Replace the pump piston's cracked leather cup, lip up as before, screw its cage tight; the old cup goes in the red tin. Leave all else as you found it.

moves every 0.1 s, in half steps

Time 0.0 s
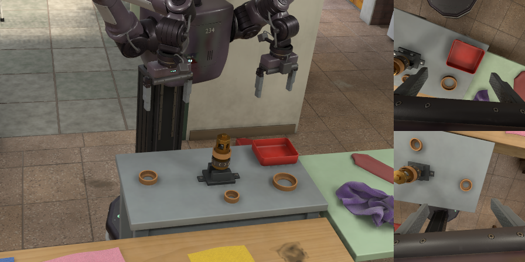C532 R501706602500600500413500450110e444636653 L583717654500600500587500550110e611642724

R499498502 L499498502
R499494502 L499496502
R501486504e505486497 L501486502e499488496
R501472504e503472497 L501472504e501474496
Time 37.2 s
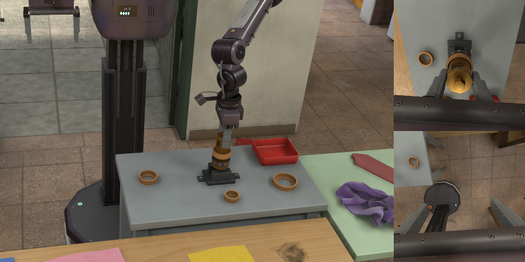C532 R423668611500600500403500474110e380599674 L545742615500600500483500599042e570643680

L499500502500392500500
L499498502500392500500
L499498502500392500500
L499498502500390500500e500514497
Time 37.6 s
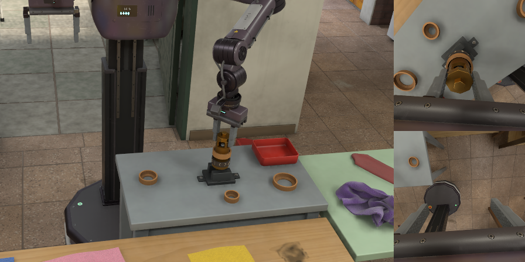C532 R423668611500600500403500474110e380599674 L545742615500600500411500545042e572649680

L499498502500390500500e497498498
L500498500500392500500
L500498500500392500500e497500498
L502498501500392500500e495498496
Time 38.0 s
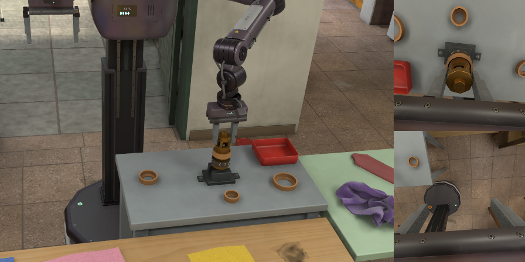C532 R423668611500600500403500474110e380599674 L545742615500600500407500464042e572649680

L502498501500392500500e497498498
L502498501500390500500e495496496
L502498501500390500500e497498498
L502498501500392500500e497500498
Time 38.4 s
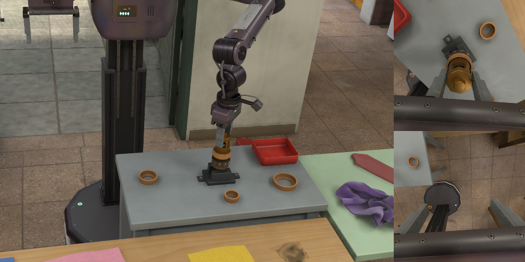C532 R423668611500600500403500474110e380599674 L545742615500600500464500407042e571648680

L502498501500392500500e496506495
L502498501500392500500e497500498
L503498502500392500500e497498498
L502498504500392500500e498500499
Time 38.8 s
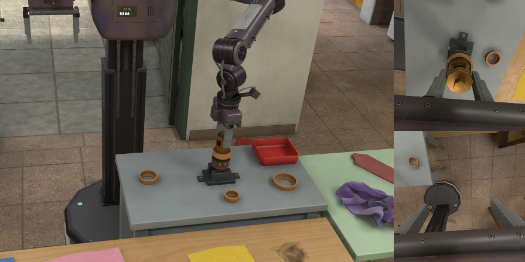C532 R423668611500600500403500474110e380599674 L545742615500600500545500411042e571648680

L502498504500390500500e496506495
L502498504500390500500e495504494
L502498504500392500500e497500498
L500498503500392500500e495498496
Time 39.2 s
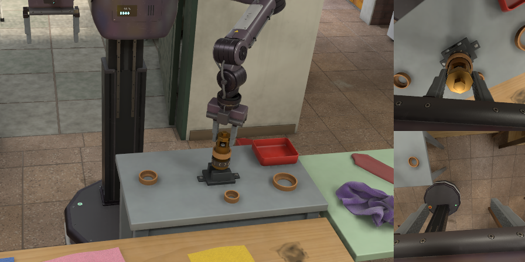C532 R423668611500600500403500474110e380599674 L545742615500600500596500473042e572648680

L499498504500392500500e495506494
L500496503500426500500
L500490503500470500500
hold
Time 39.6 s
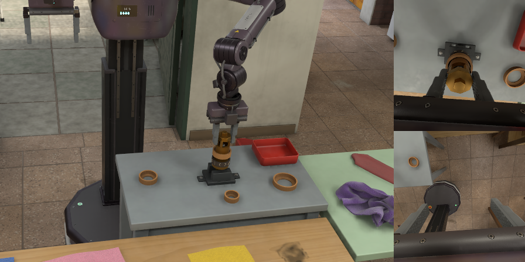C532 R423668611500600500403500474110e380599674 L545741615500600500596500528042e572649680

L499492504
hold
hold
L500478503500502500500e491480496
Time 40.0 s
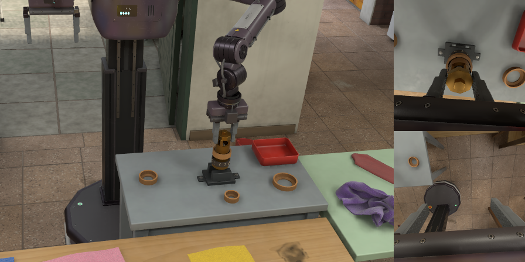C532 R423668611500600500403500474110e380599674 L545741615500600500596500528042e572649681

L501460506500508500500e492462501
L505454516500530500500e500458513
L512460531500554500500
R499498504 L519478541500572500500
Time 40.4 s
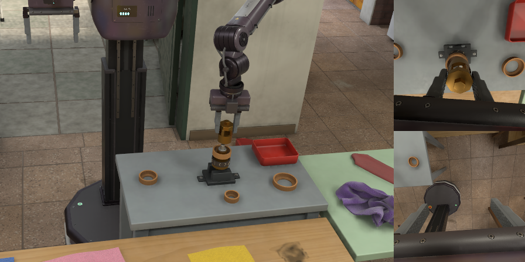C532 R423668611500600500403500474110e380599674 L546733617500600500599500511042e574640684

L523498549500584500500
L525512551500592500500
L522518548500600500500
L520522547500604500500
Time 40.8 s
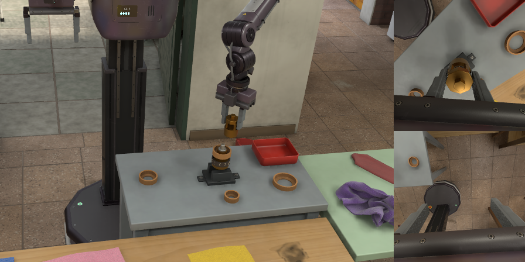C532 R423668611500600500403500474110e380599674 L551734627500600499585500447042e580639693

L520524547500604500500
L520526544501604498500
L517532540501602498500e521520523
L514538535500594500500e518532516
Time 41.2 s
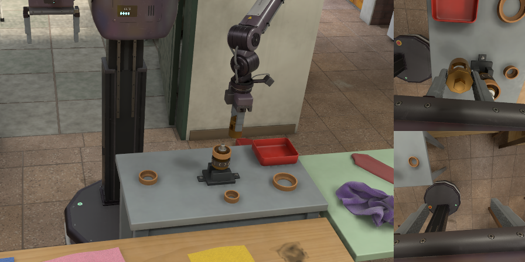C532 R423668611500600500403500474110e380599674 L556741638500600500512500401042e585641699

L513544530500586500500e517530515
L507546520498576499500e511536506
L503550512498562499500e505538496
L502556507500538500500e498532486
